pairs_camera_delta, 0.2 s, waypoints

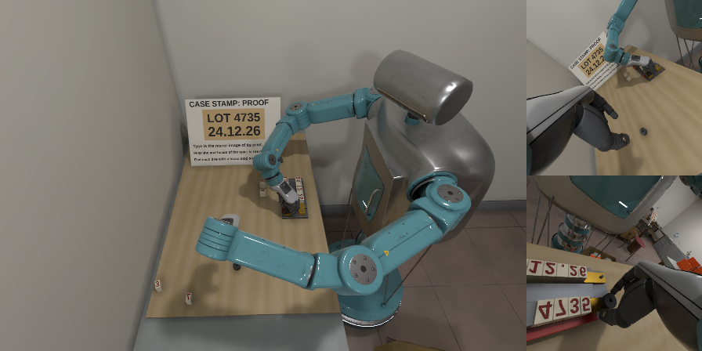R 97 128 1090, 1 70 72, 74 47 -48, 20, tips 16 22 124, 15 71 126, 7 44 65. L -75 184 748, 4 71 70, 9 70 -71, 21, tips 15 -22 125, 15 -72 126, 7 -43 74. Base. Camera 925, -1 -70 -72

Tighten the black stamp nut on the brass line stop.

R: position x=+1 y=+0 z=+0 rotation rx=-0.4 ry=-20.9 rz=-21.5 grip=+2 thumb thumb_x=+0 thumb_y=-1 thumb_z=+0 index index_x=+0 index_y=+2 index_z=+0 middle middle_x=-1 middle_y=+0 middle_z=+6 | L: position x=+0 y=+0 z=+0 rotation rx=+0.1 ry=+0.0 rz=+0.0 grip=-1 thumb thumb_x=+0 thumb_y=+0 thumb_z=+0 index index_x=+0 index_y=+0 index_z=+0 middle middle_x=+0 middle_y=+0 middle_z=+0 | base forward=+0 left=+0 turn_left=+0.0
